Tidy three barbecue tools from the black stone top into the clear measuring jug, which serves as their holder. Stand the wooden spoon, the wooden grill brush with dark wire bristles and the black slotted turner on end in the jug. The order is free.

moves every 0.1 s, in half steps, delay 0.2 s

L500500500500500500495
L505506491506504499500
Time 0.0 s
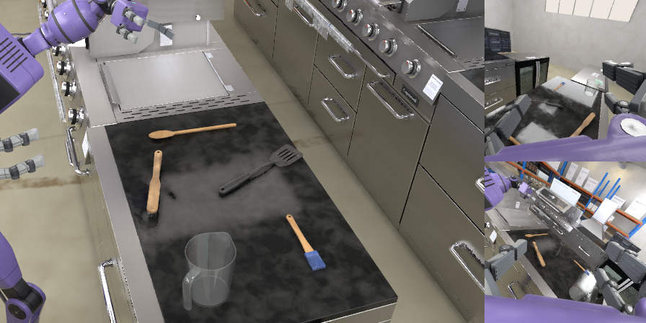C539 R400684494560515578578472445128e284681417 L450706659569507427436459435128e338738674

L511518479514512497488
L520528468519518495500
L527532460522522495480
L531532458525524494500
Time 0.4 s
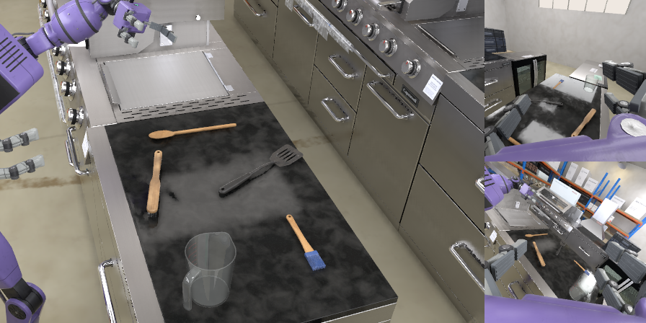C539 R400684494560515578578472445128e284681417 L452708656564511424431465437126e340738675

L532532459528524493492
L534532460528524493500
L536534461526524495492
L535534463526524495500
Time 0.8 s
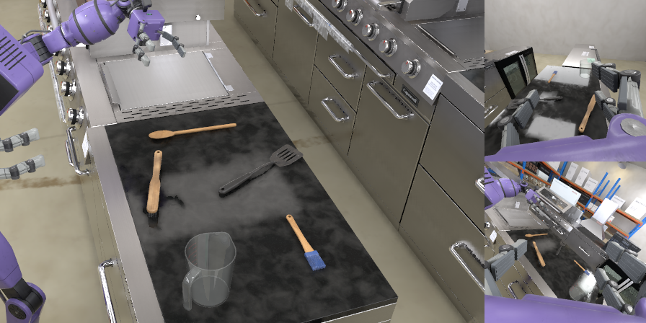C539 R400684494560515578578471445128e284681417 L459716646550523417419481445101e352735677

L535532463528522493491
L535532463528522493500
L535532463526524495491
L535532463525524494500
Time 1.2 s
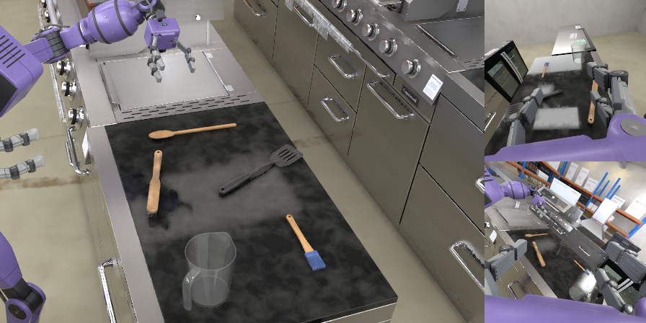C539 R400684494560515578578471445128e284681417 L467723638536539415409495459087e365730678

L536534464526522492492
L535534465528522493500
L535532465528524493492
L535534465528524493500
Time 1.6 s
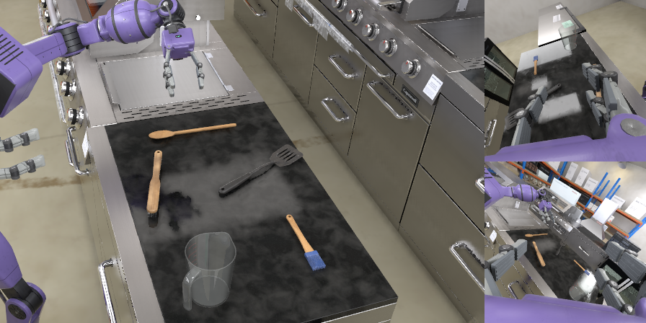C539 R400684494560515578578471445128e284681417 L476732629521556420402507479072e382721676

L535536465526522492491
L537536466526522492500
L536536468528524493492
L534536467528522493500
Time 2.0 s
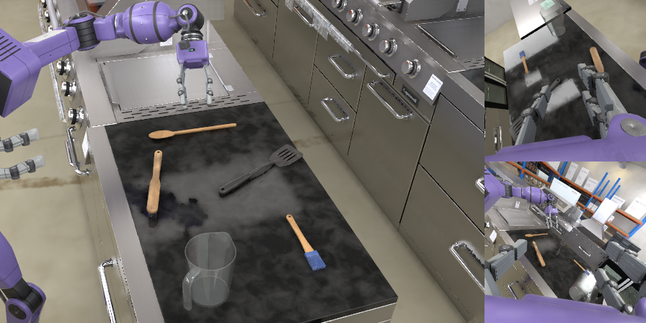C539 R400684494561515578578472445128e284681417 L483739622511569428401513497057e392715673

L534538467526522492500
L536538468526522492500
L535538470526522492500
L535538470526524492500
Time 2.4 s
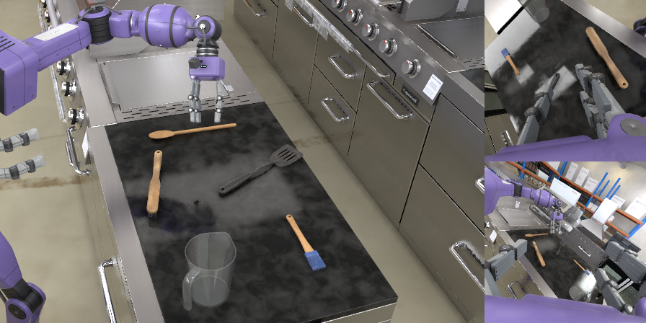C539 R400684494561515578578471445128e284681417 L491747615502582443403516519051e405705667

L535540470526524492500
L535542470526522492500
L534544472526522492500
L532544471526524492500
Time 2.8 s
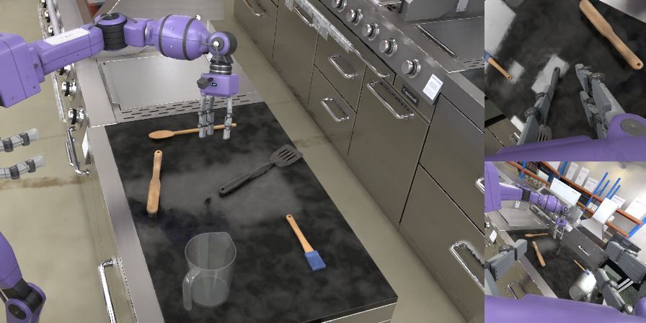C539 R400684494560515578578472445128e284681417 L498756609497592460409515540051e418705658

L531546472526524492500
L530548474526524492500
L527550475526524492500
L526552476526522492500
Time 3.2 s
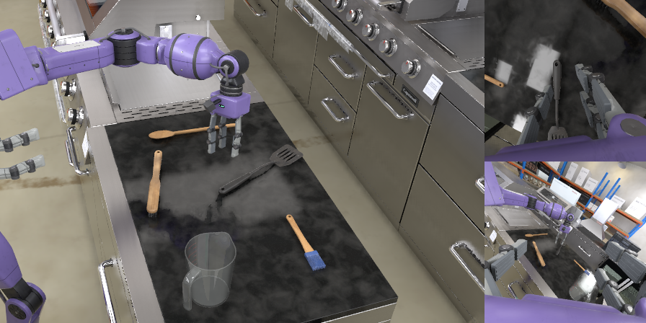C539 R400684494561515578578471445128e284681417 L506767602497598482421508560051e430713644

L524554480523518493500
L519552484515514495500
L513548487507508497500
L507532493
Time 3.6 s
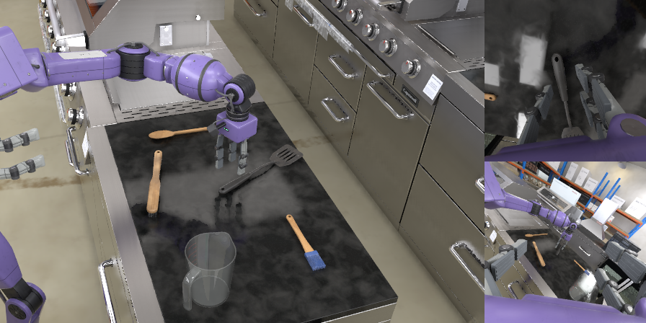C539 R400684494560515578578472445128e284681417 L511777598499600498430501571051e435717637

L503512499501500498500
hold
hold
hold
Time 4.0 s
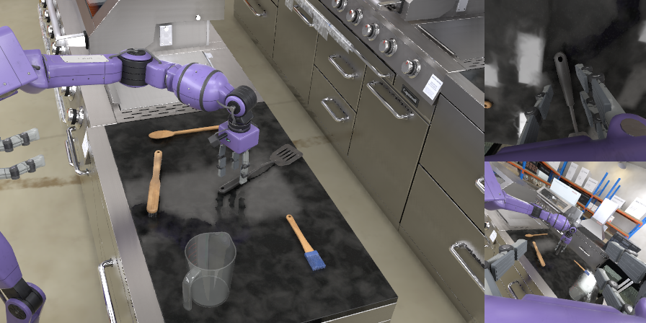C539 R400684494560515578578471445128e284681417 L513782597500600500432500573051e437720633

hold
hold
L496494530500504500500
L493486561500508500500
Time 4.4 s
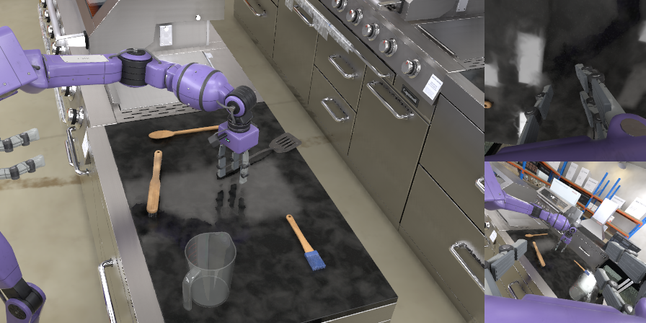C539 R400684494560515578578472445128e284681417 L513782597500600500431500573051e437720634

L494482578499508502500
L492488577499506502500
L494506555
L498522529
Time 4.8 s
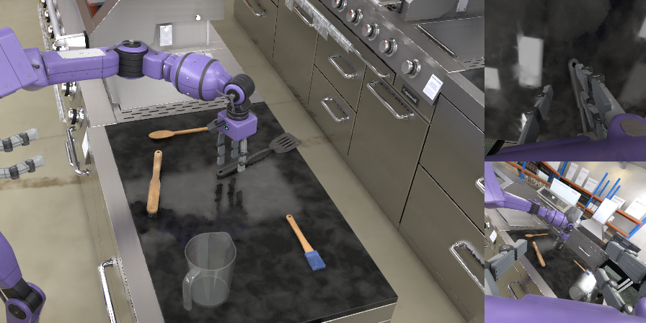C539 R400684494560515578578471445128e284681417 L512780610500600500435500576051e434717639

L500520512
L500506504
hold
hold
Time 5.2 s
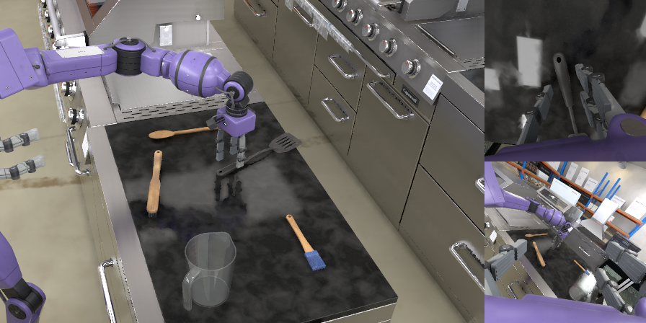C539 R401684494560515578578472445128e284681417 L511783616499600500436500577051e431717643

L500502500
L503506499
L503510499501500498500
L503510499
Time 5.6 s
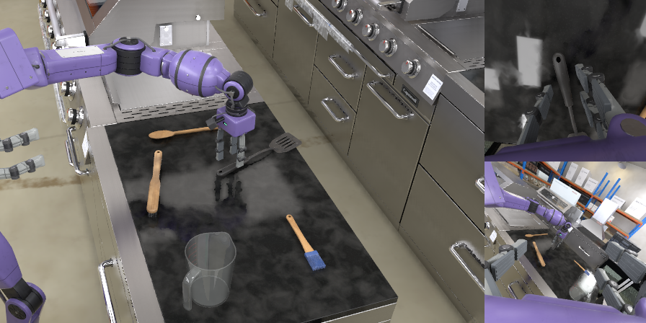C539 R400684494560515578578471445128e284681417 L511783617500600500436500577051e431717643

L500510500
L500512500
L500512500
L500512500
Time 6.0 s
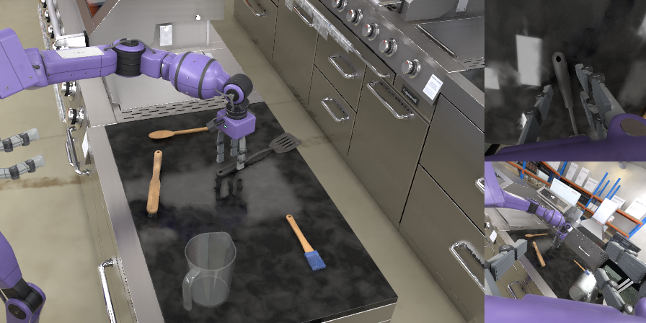C539 R400684494560515578578471445128e284681417 L511785617500600500436500577051e431718643

L500512500
L498512499
L500510500
L500510500
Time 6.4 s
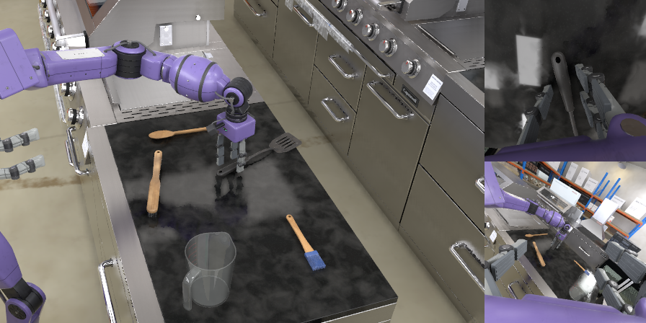C539 R400684494560515578578472445128e284681417 L511788617500600500436500577051e431719642

L500512500
L499512502
L499512502
L500500500
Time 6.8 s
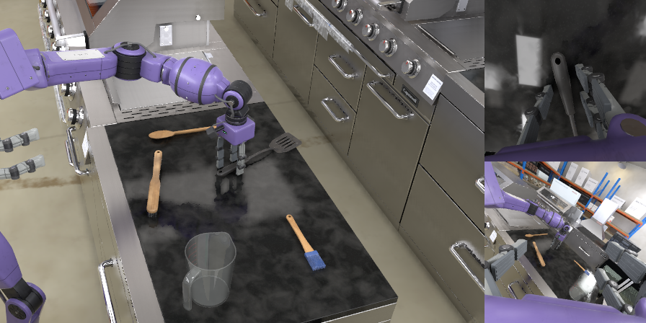C539 R400684494560515578578472445128e284681417 L511790616500600500436500577051e431720642

L500500500500500500497
hold
hold
hold
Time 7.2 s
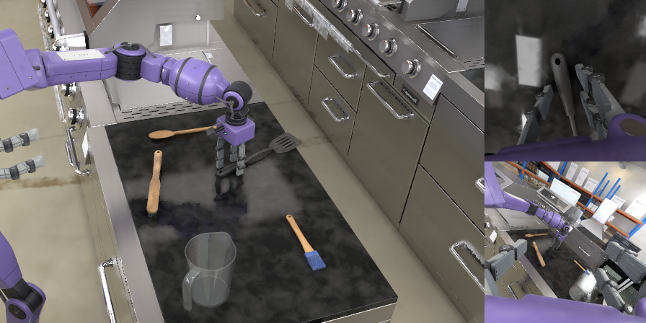C539 R400684494560515578578472445128e284681417 L511790616500600500436500577051e431720642

hold
L502502501500500500495
L502502501500500500460
L501504498500500500460
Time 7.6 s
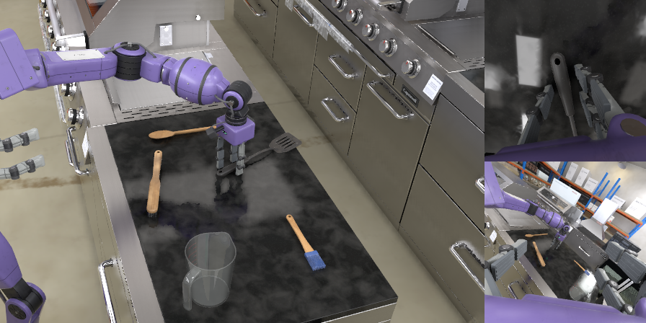C539 R400684494560515578578472445128e284681417 L511790617500600500436500577046e431720642

L501504498500500500465
L500502500
hold
L500496500
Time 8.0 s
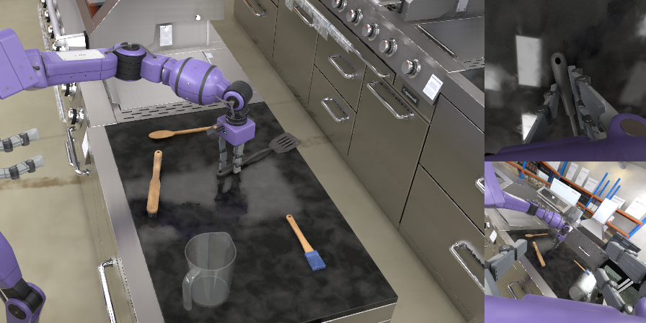C539 R400684494560515578578472445128e284681417 L511790617500600500436500577024e431720642

L500486500
L500466500
L500456500
L500470500
L500490500
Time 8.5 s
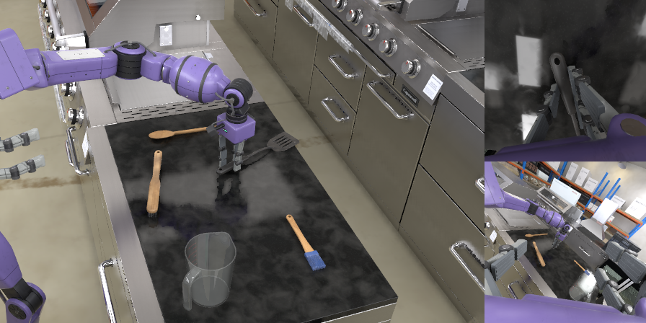C539 R401684494560515578578472445128e284681417 L511787617500600500436500577023e431718642

hold
hold
L497468489
L492438474498498499500
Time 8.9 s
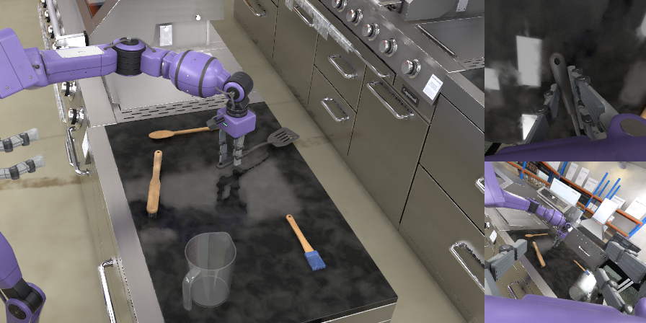C539 R400684494560515578578472445128e284681417 L511783617500600500436500577023e431717643

L486424454489492503500
L481426432481488507500
L480428422477484507500
L479432416473482509500
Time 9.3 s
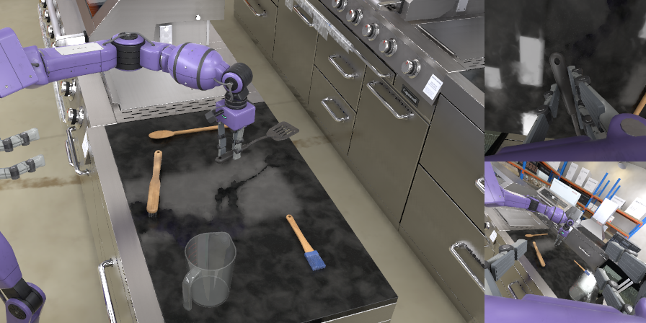C539 R400684494560515578578471445128e284681417 L510772611500600496434503575023e431712644

L480434415470480510500
L482434411471480508500
L482434411471482508500
L484434412473482509500
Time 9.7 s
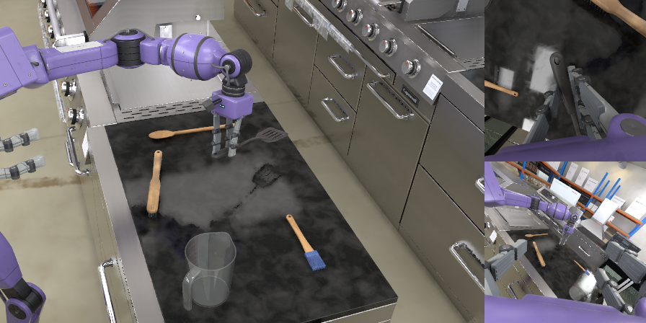C539 R400684494560515578578472445128e284681417 L505757593495597477424511563023e432710642

L485436413473482509500
L488434413472482507500
L488434413472482507500
L488434413471482508500
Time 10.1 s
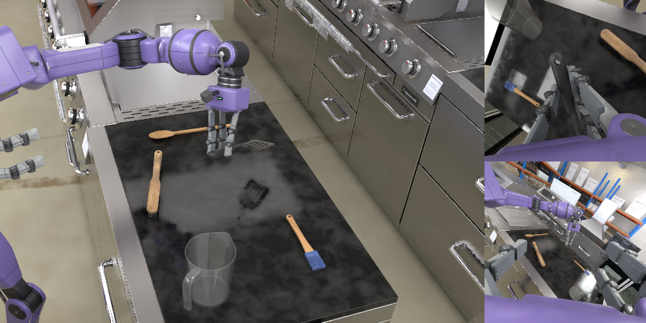C539 R400684494560515578578472445128e284681417 L502742574494590457414518549023e434710640

L491434412471482508500
L492434413474482508500
L492434413474480508500
L494434411472480507500e513516475
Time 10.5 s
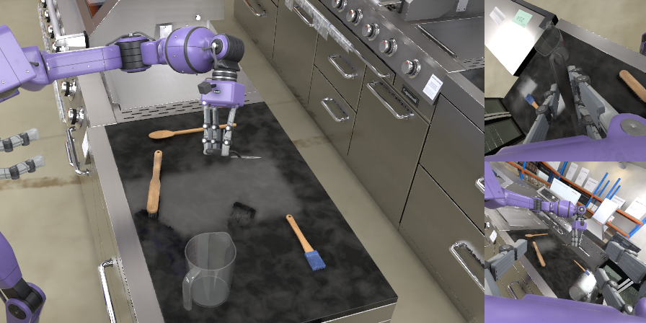C539 R400684494560515578578472445128e284681417 L499728554496579438407521532023e437711636

L497434414470482507500
L497434414471482508500
L499434415472480507500
L498434412472480507500
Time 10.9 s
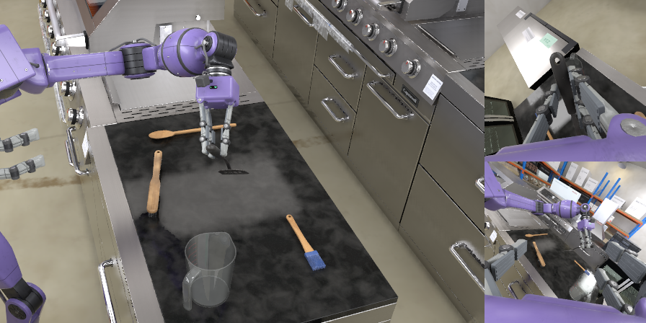C539 R400684494560515578578472445128e284682417 L498713534502564424403519513023e440713630

L501436411471480508500
L504438411470480507500
L506442410470478507500
L508446411470478507500
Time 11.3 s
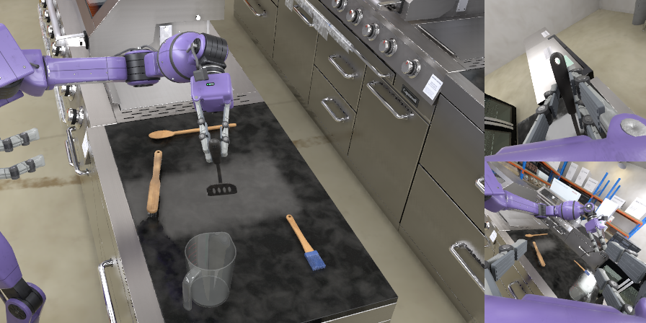C539 R400684494560515578578471445128e284682417 L498698515511548413401514495023e444714622

L508456415472480507500
L508470423478484505500
L508486437483488504500
L507500455489492503500
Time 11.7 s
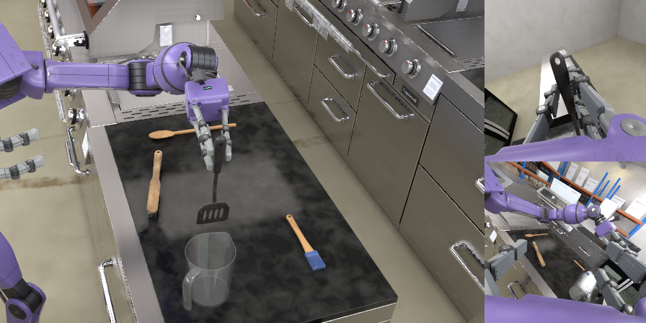C539 R400684494560515578578472445128e284682417 L499686495523529407403505478023e447716611

L505504477
hold
hold
hold
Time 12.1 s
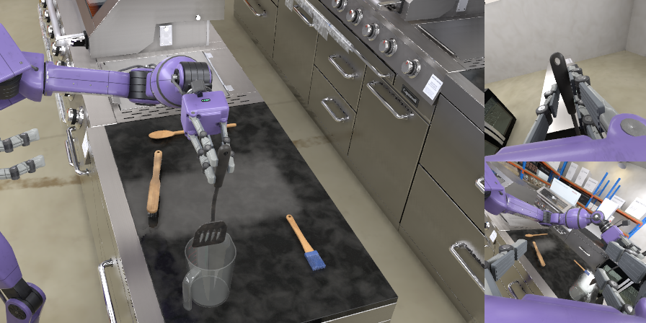C539 R400684494560515578578472445128e284682417 L501685484528521406404500472023e449717604

hold
hold
L502500501
L502500501
hold
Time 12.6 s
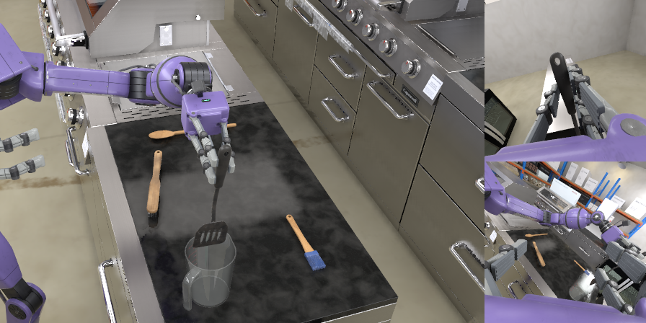C539 R400684494560515578578472445128e284682417 L501685485528521406404500472023e449717604

hold
L501524498502500501500
L502550497
L505566491503500502500
L506568487508500502500
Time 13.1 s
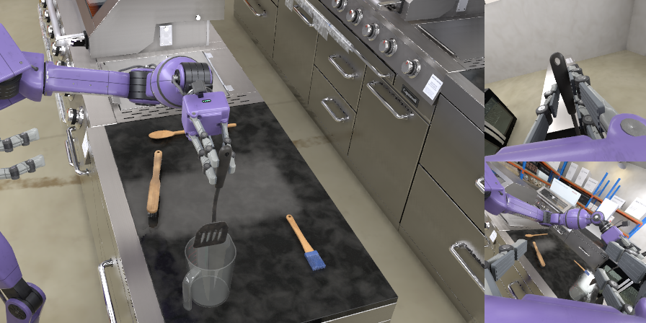C539 R400684494560515578578471445128e284682417 L501687485528522406404500472023e449718605

L505570484510500504500
L504572482510500504500
L505570480511500502500
L506570478512500503500
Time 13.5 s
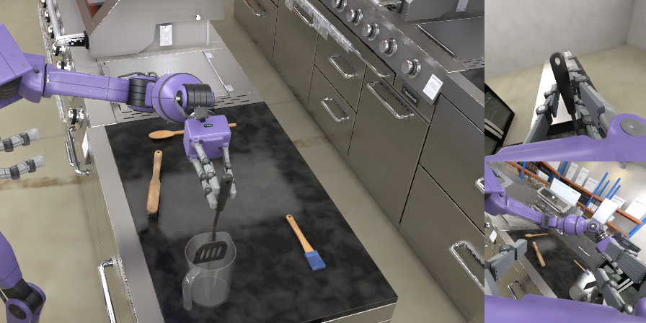C539 R400684494560515578578472445128e284682417 L502702482527527408404500472023e448724604

L506568478512500503500
L506564478512500503500
L505558480511500505500
L505550480510500504500
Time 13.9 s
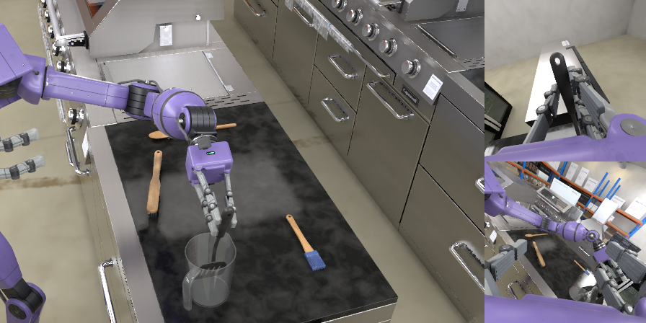C539 R400684494560515578578472445128e284682417 L504717477526535410404500472023e447727600

L504542482508498502500
L504532486508498502500
L502526489506500501500
L501520494503500502500
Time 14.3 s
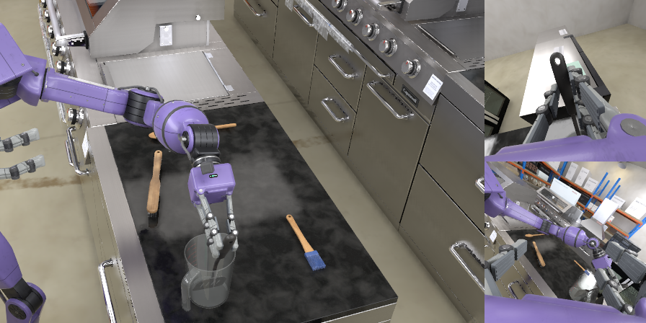C539 R400684494560515578578472445128e284682417 L505729473525543413404500472023e448729595

L502512497
hold
L500502500500500500500
hold
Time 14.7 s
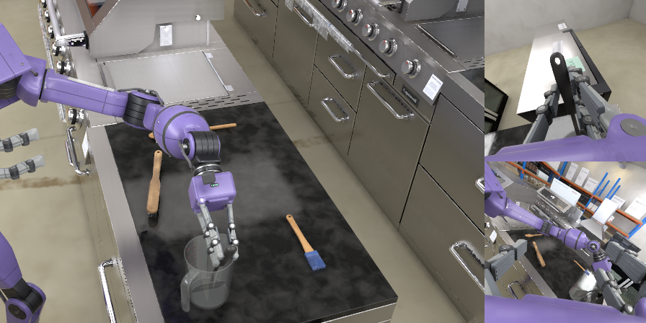C539 R400684494560515578578471445128e284682417 L505733471525546415404500472023e448729593

L500502500500500500523
hold
hold
hold
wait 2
